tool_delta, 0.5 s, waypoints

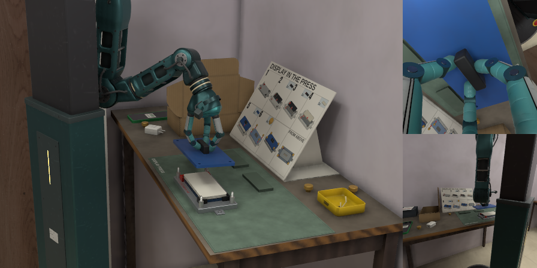R 19 602 1590, 0 100 1, -76 -1 65, 31, tips 0 -28 153, 14 8 152, -24 14 153. Base. Camera 731, 1 34 94, 100 -2 0

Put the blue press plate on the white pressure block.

R540459519501501500486t500501500i484491490m502499499
